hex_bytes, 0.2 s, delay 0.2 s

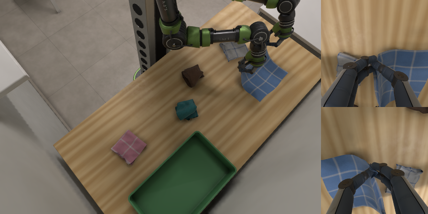R 433 889 523, -8 99 10, -64 -13 76, 0, tips 0 -8 145, 12 2 147, -12 3 148. L 584 878 674, -8 99 11, 60 13 -79, 0, tips 0 3 144, 12 -3 146, -12 -1 146. Base. Camera 1750, 1 94 33, 100 -1 0

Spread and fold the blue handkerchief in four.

800800800800800800FEC800800800800800800800800800800800800800800800FF6800800800800800800800800800800800800
